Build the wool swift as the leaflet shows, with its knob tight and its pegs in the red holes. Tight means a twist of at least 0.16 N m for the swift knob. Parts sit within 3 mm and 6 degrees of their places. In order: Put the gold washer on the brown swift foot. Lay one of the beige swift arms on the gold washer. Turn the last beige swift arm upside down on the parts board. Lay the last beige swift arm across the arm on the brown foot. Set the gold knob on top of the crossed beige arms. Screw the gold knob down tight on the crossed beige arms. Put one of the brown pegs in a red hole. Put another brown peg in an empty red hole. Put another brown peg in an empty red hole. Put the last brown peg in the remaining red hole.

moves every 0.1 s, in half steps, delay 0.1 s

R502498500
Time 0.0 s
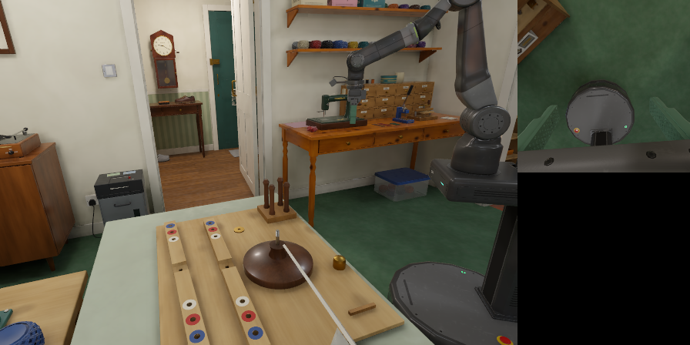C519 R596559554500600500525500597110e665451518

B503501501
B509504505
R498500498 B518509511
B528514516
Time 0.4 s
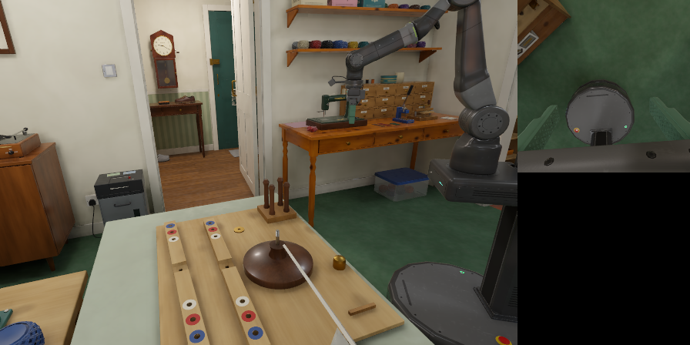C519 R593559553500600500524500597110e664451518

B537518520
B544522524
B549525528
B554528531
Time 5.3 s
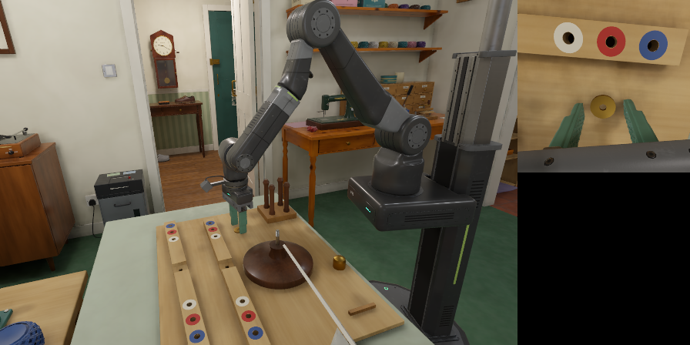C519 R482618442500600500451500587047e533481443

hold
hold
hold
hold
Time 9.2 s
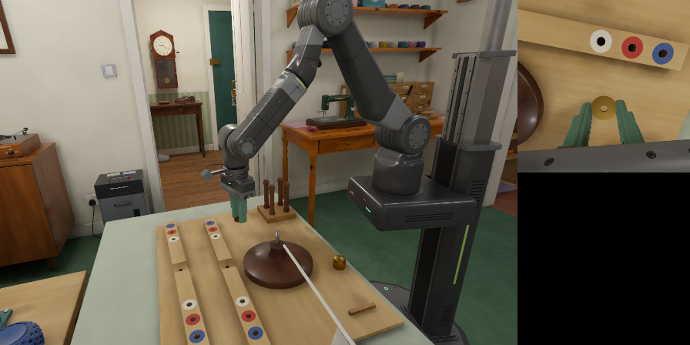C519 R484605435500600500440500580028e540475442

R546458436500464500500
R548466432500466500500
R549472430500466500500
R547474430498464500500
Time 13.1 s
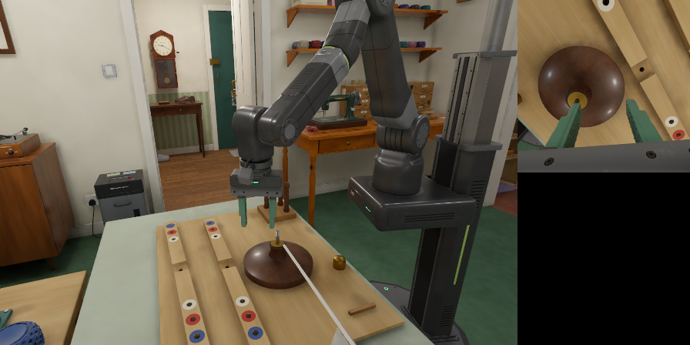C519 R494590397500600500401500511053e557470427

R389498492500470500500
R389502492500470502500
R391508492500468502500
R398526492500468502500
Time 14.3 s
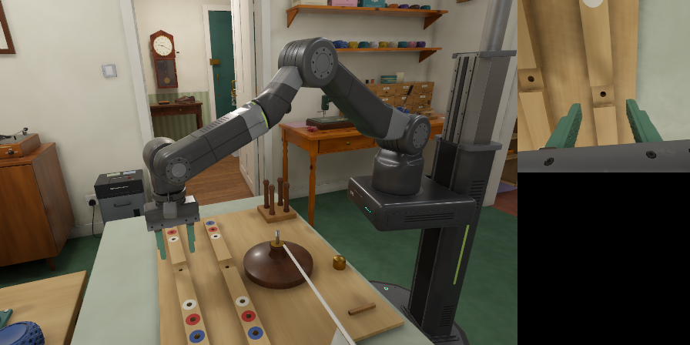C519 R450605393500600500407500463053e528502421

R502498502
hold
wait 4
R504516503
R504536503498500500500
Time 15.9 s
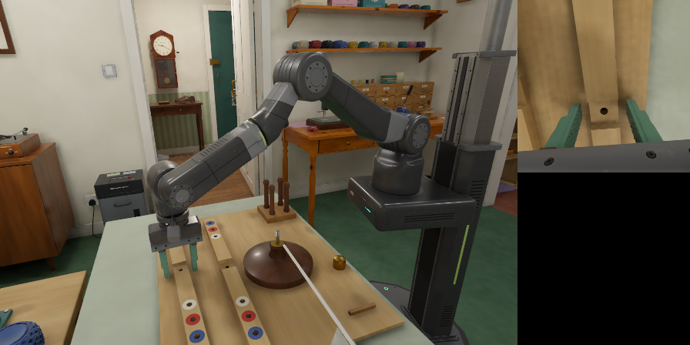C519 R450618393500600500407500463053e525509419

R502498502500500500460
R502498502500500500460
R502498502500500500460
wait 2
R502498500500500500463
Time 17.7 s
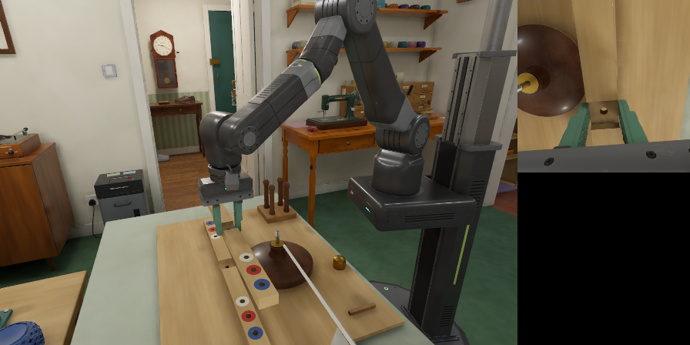C519 R483592396499600500406499465033e548477425

R608488512500502500500
R598488510500502500500
R582490508
R548492506
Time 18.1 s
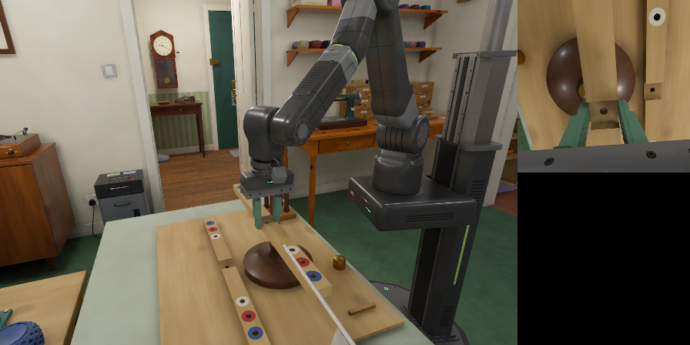C519 R505590398499600500406499466033e561466428

hold
hold
hold
hold
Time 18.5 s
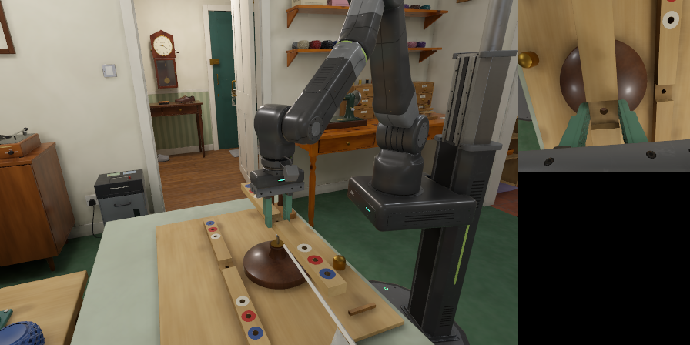C519 R509590398500600500406500466033e565464429

hold
R502508502500502500500
R501518504
R501520504
R502512502
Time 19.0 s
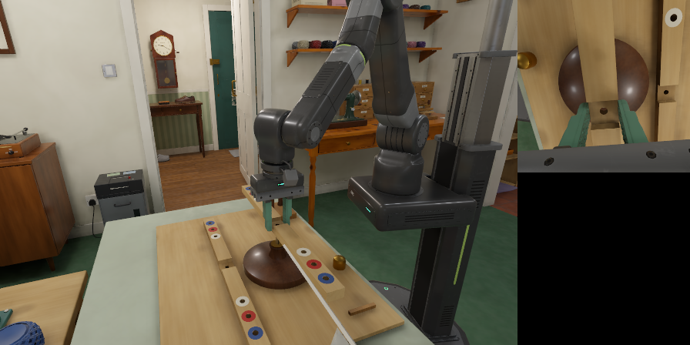C519 R508593399500600500406500467033e564465428

R502506500
hold
hold
hold
R502516502
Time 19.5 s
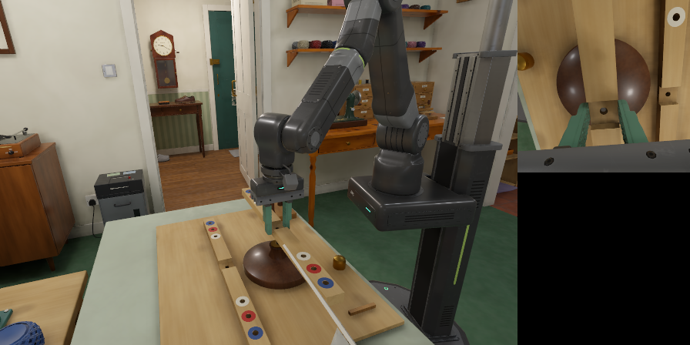C519 R508594399500600500406500467033e563466427

R502532502
R502536502
R502528502500500500514
R502514502
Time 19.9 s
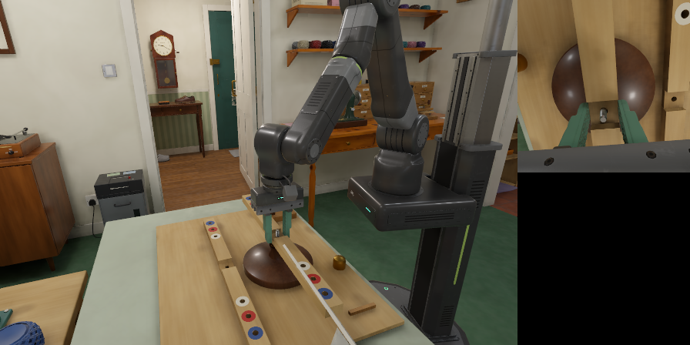C519 R508601399500600500406500467033e560469425

R502502502
hold
hold
hold
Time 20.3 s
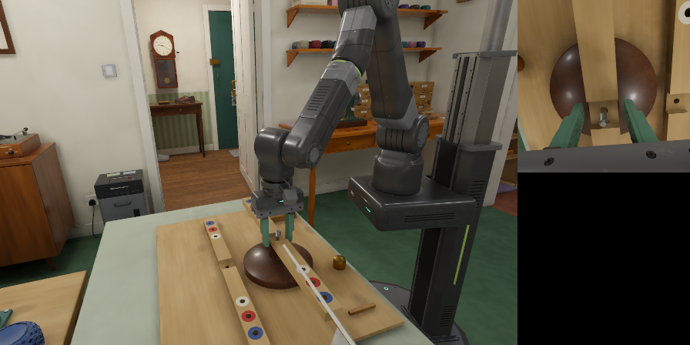C519 R508602399500600500406500467047e559470424

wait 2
R502468502
R496442507500500500503
R476444530
R450470553
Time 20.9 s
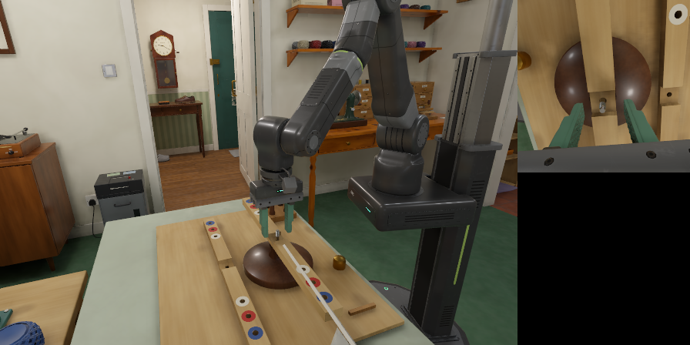C519 R508595400500600500406500467047e562467427

R433492568
R428506573
R428512575
R430512576
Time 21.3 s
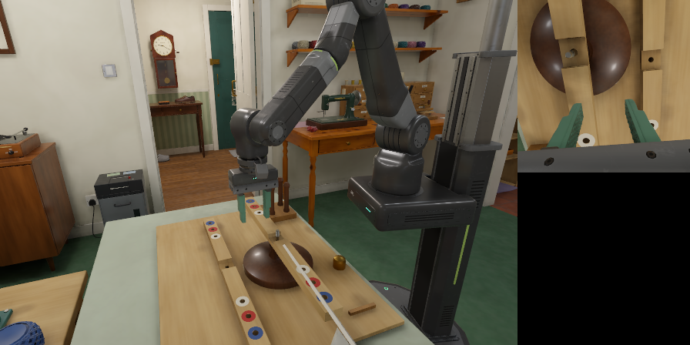C519 R493594414500600500406500467050e555468434

R430512576
R430510576
R430510576
R430512574
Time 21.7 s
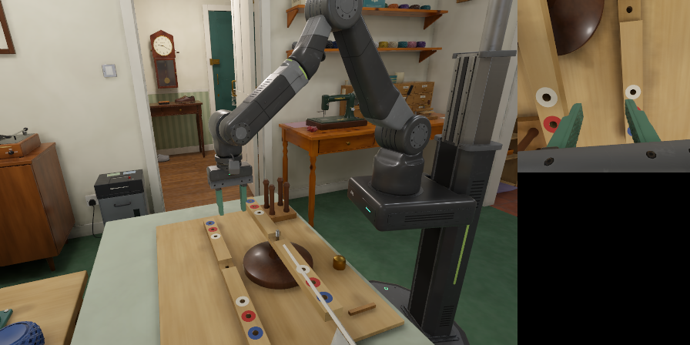C519 R478596430500600500406500467050e544473440

R428514573
R432518572
R445530558
R461536539
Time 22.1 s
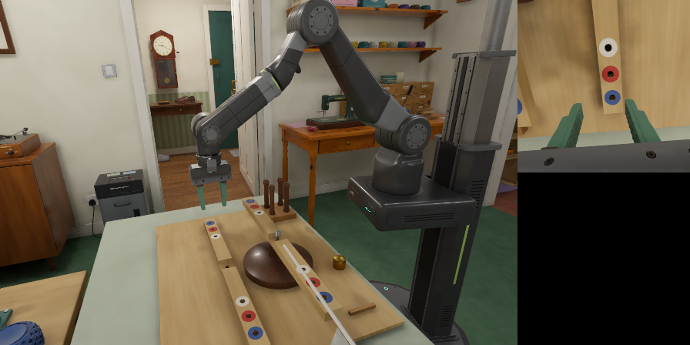C519 R463600445501600500406500467050e534480447

R482526521
hold
R502498500
hold
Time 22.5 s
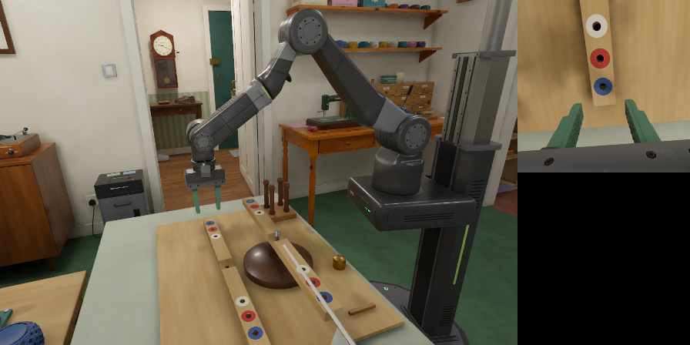C519 R459605448500600500406500467050e528485450

R502502500
R502520500
R502538498500498500500
R502546498
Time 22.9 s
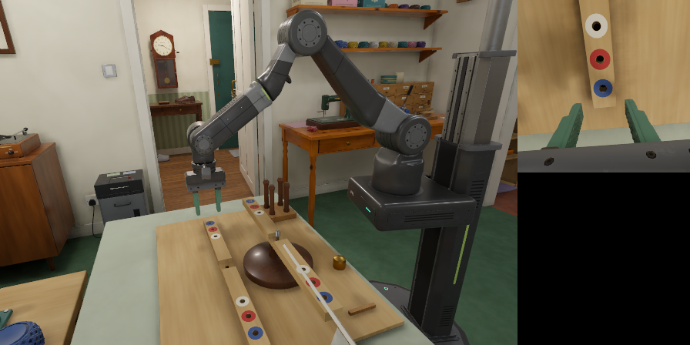C519 R459608448500600500406500467050e528486449

R502546498
R502538500
R502528500
R502514500
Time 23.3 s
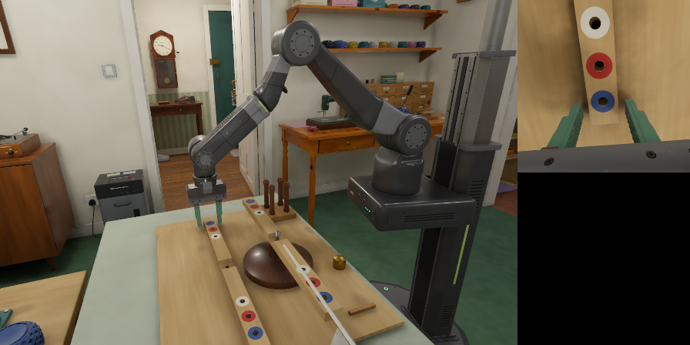C519 R459617448500600500406500466050e524491448

hold
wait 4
R500498500
hold
hold
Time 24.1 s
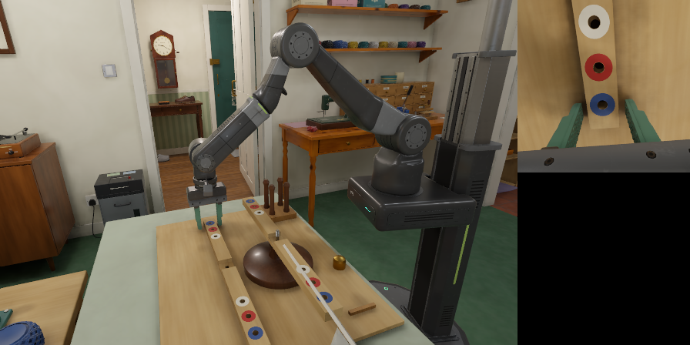C519 R459618448500600500406500466050e523492448

R502500500
hold
R502498500500500500497
R502498500
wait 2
R502498500500500500497
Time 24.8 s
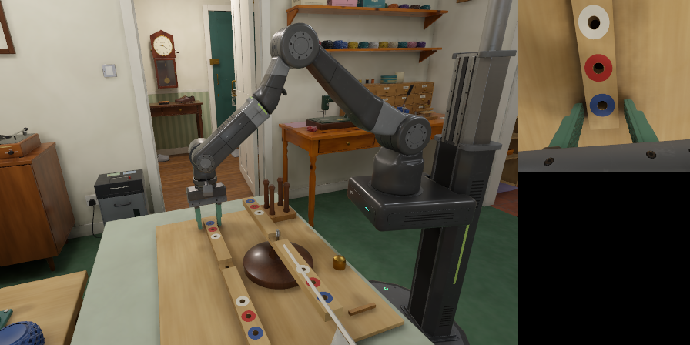C519 R459618448500600500406500466047e523492448

hold
R502498500500500500497
hold
R500498500500500502497
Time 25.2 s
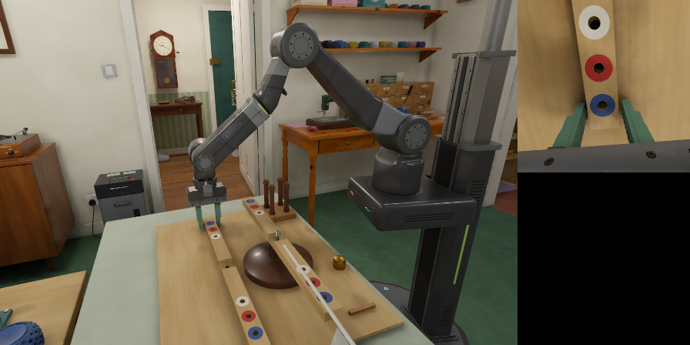C519 R459618448500600500406500466042e523492448

hold
R502498502500500500497
hold
R502500500500500500497
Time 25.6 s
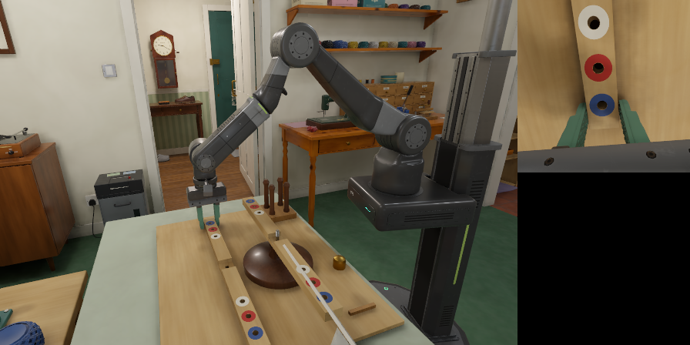C519 R459618448500600500406500466036e523492448

hold
R502500500500500500497
hold
R502492500
R500460500
R496422499500498500500
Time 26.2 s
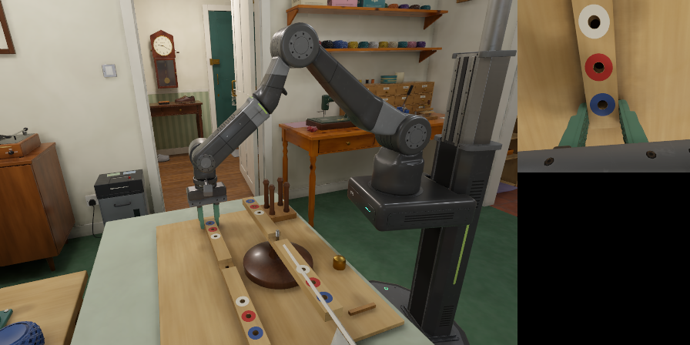C519 R459618448500600500406500466034e523492448

R494396501
R496390501498500500500
R495388503
R496388501
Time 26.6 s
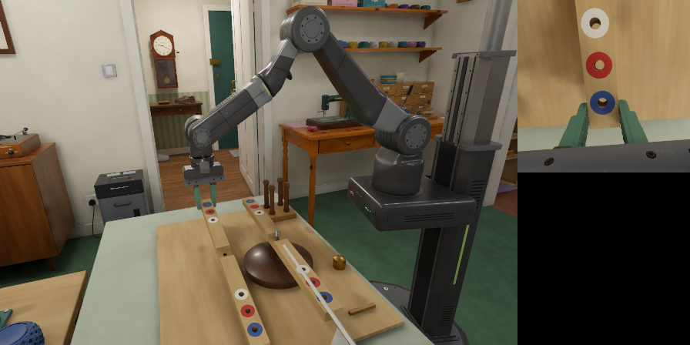C519 R458599448500600501406500465034e531482450

R494388501
R494390501
R496390501
R496390501
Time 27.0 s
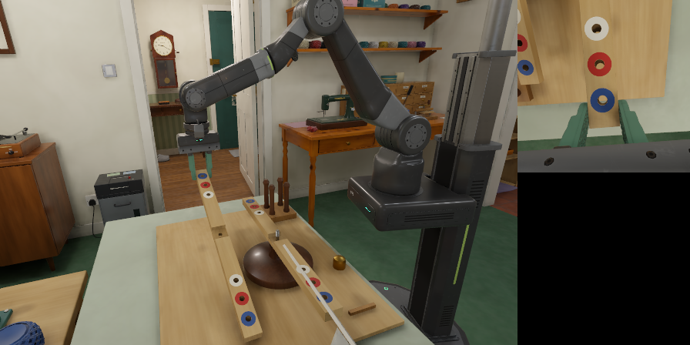C519 R456575448500600500406500465034e539474452

R496390501
R494390501500502500500
R494390501
R496390501502502500500
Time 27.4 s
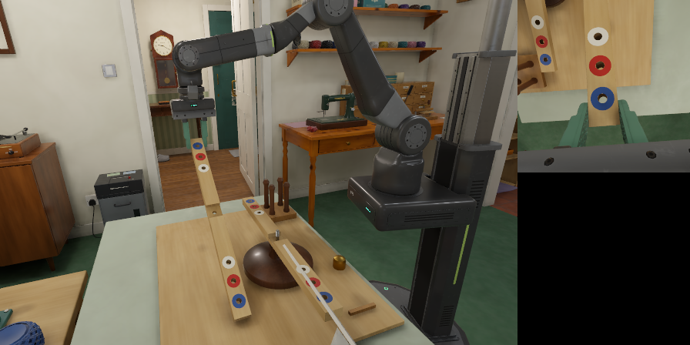C519 R455552448500600501406500466034e544469454

R496390501504502503500
R494390501507502504500
R494390501513502505500
R494392501519500508500
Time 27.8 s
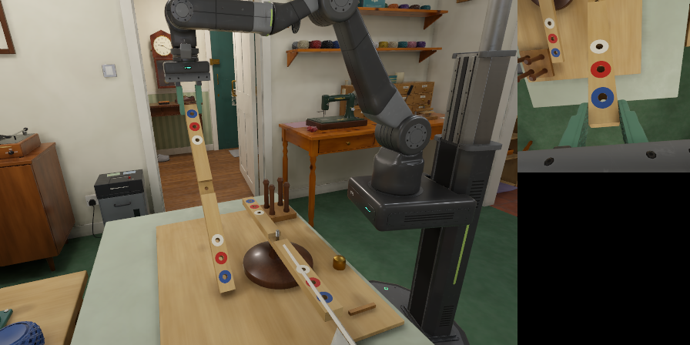C519 R454529448499600504406500467034e547467454

R496402501526500511500
R499414504532502513500
R500436502534502513500
R500456502534500513500
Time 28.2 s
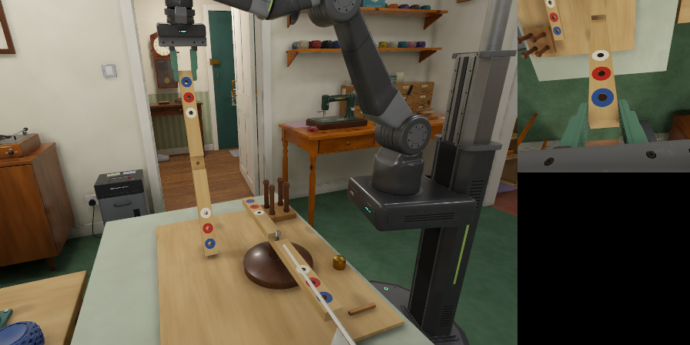C519 R452508449492597523406500467034e547468449

R502476502536500511500
R504486503536500511500
R502494502536500513500
R501496504534500513500
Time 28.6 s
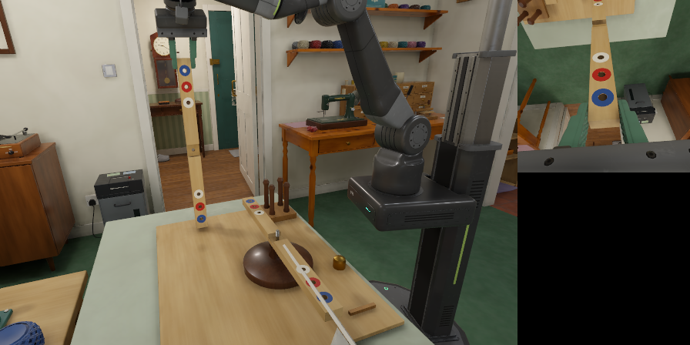C519 R452502449484586548406500467034e549468444

R503500505534500511500
R503502505533500511500
R502502502521498506500
hold
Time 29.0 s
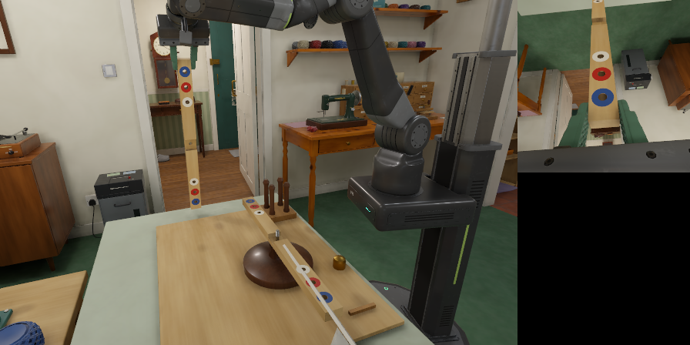C519 R452502449476570568406500467033e551467441

hold
hold
hold
R504498503502502502500
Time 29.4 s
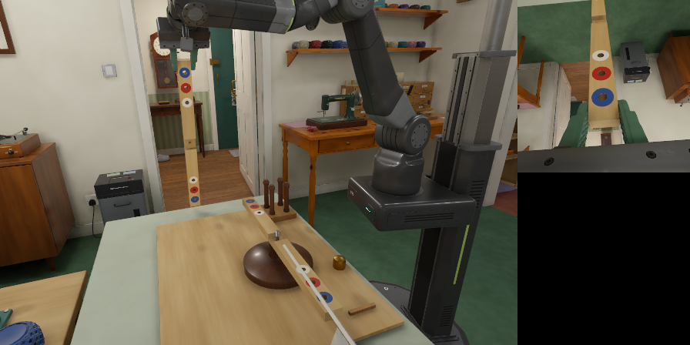C519 R452503449475567570406500466034e551467441

R505498503
R504498503502500500500
hold
hold
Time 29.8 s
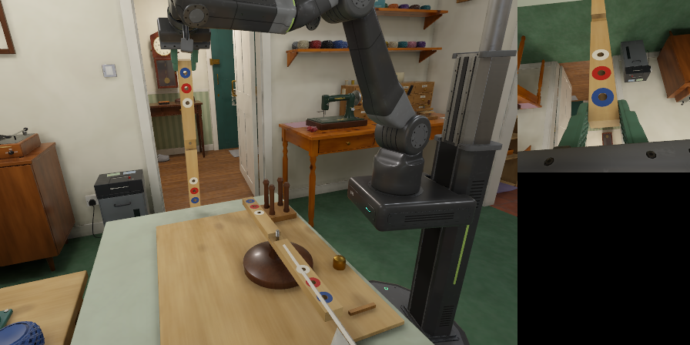C519 R452503449476567570406500467034e552467441

R518504461
R533512419
R540518394498500500500
R537522397494500499500
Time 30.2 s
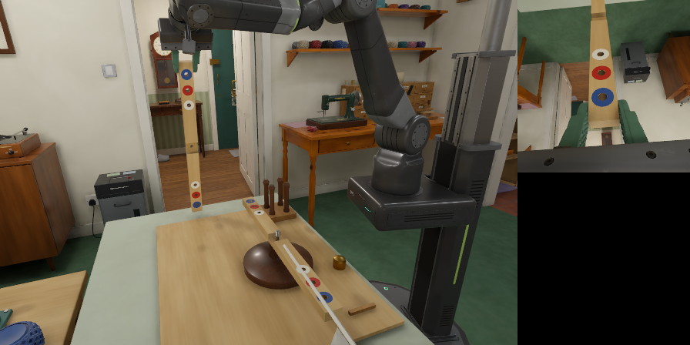C519 R455504441475567570406500467034e553468437

R536526401492500498500
R538530404491500496500
R536538403487500495500
R535544405485500495500
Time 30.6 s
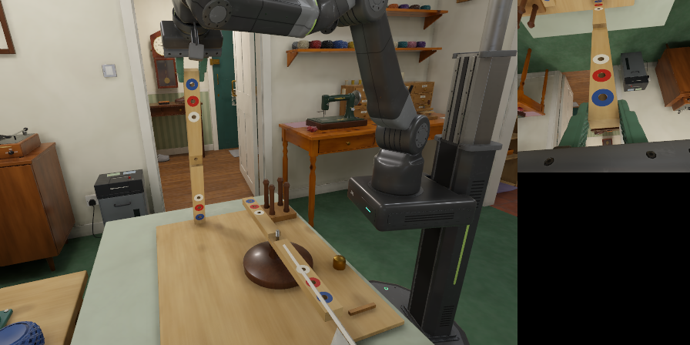C519 R463510419476570567406500467034e555471427

R535550409483500494500
R534556411481500494500
R532562415481500492500
R531566417479500492500
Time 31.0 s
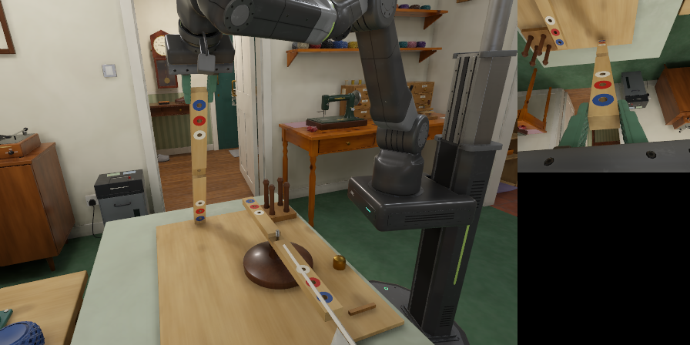C519 R470520399479578559406500467034e556475418

R531572418477500491500
R530576422475500491500
R527580426475500491500
R526588430471500490500
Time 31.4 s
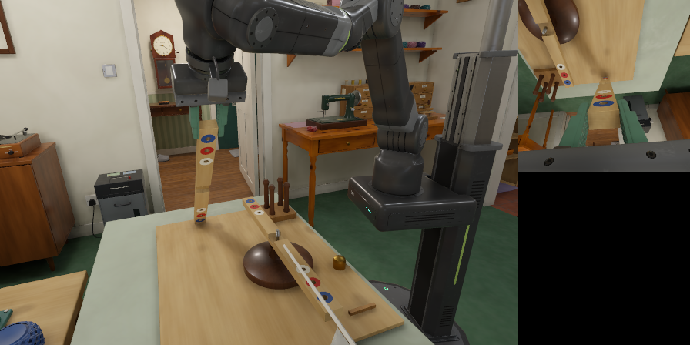C519 R476534380483586548406500467034e557480411

R526590434469500490500
R525590436469500490500
R522592441471500490500
R519594447471502490500
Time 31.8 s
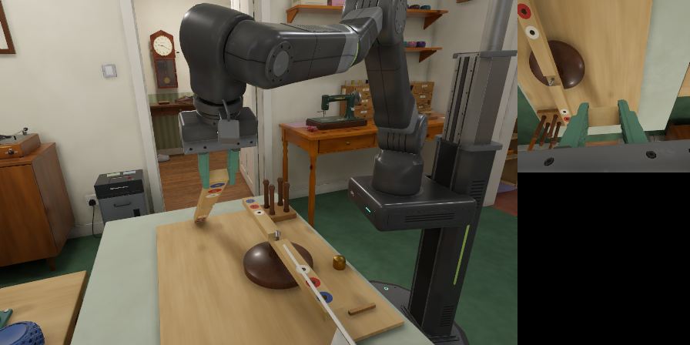C519 R482553365489595530406500467033e557483407

R518598453473502491500
R517598456473500491500
R516600460475500493500
R515602466475500493500
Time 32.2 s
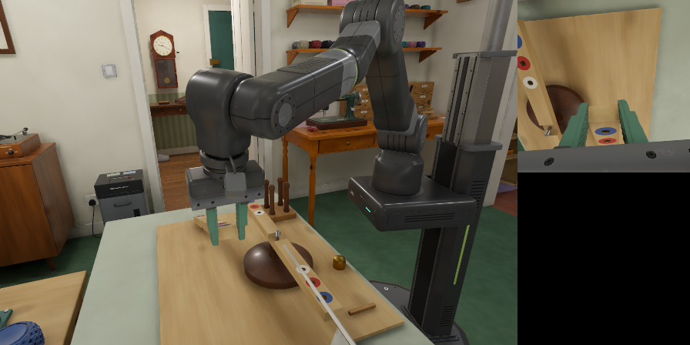C519 R485572355495599515406500467034e555488404

R512604472473500491500
R509604477473500491500
R506604483475502493500
R505602487477502493500
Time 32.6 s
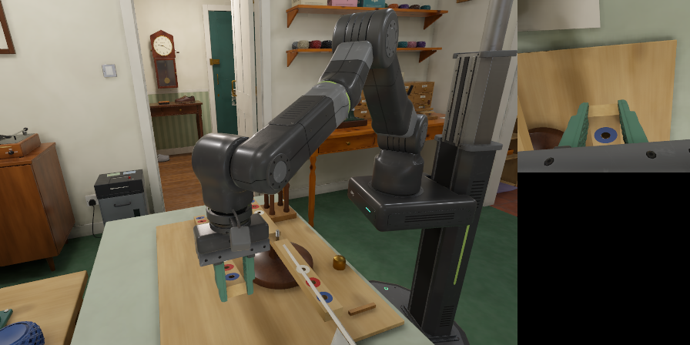C519 R488597347502600495406501467034e551494401

R504590493481500494500
R503572496485500495516
R500538500
R500512502
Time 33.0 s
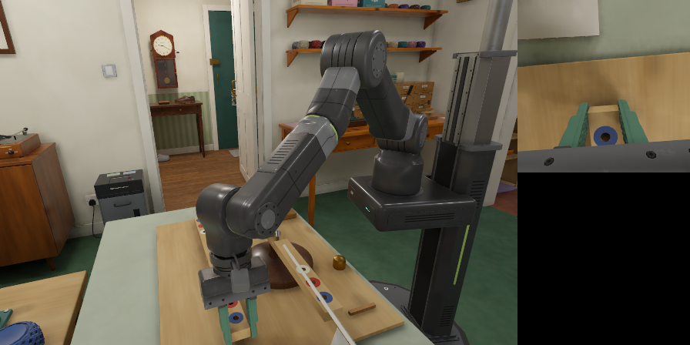C519 R489616344507598482406501467034e546503399

hold
hold
hold
hold
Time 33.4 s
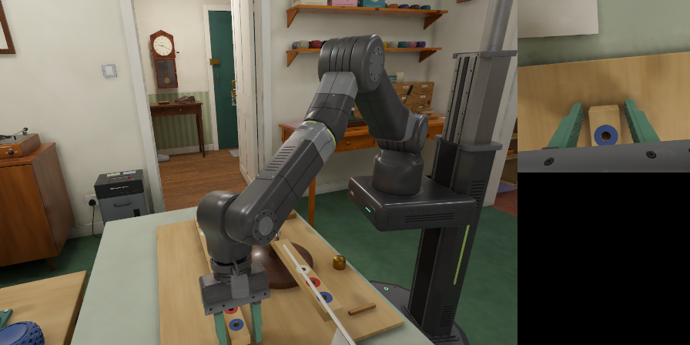C519 R489618344507598481406500467050e545504399

hold
R501470504
R498446510500500502504
R488442538504500503500
R478460569509500504500
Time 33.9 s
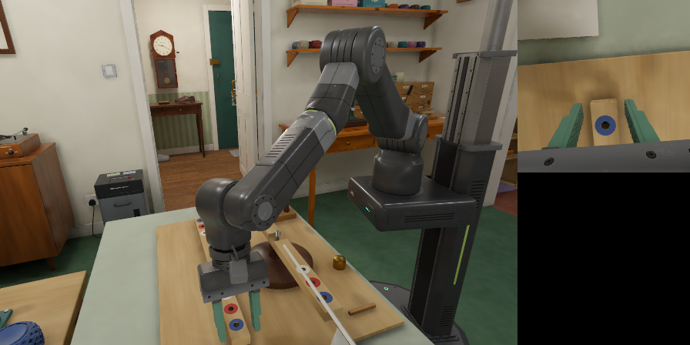C519 R489611346506598481406500467050e546500401

R470476590511500504500
R468486596512500502500
R470492598512500502500
R468492596511500504500
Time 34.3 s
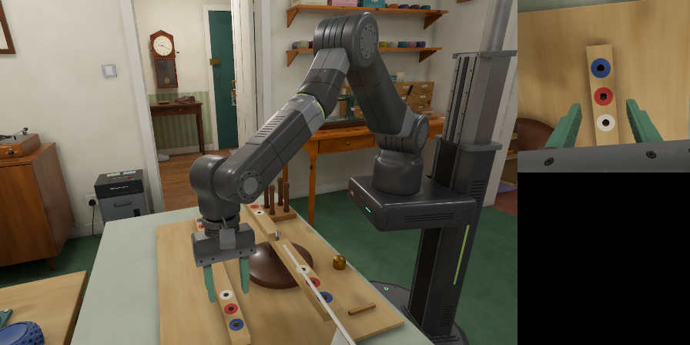C519 R482607364504599489406500467054e544494408

R468492596511500504500
R468492596513500505500
R473492584511500504500
R480494567507500504500
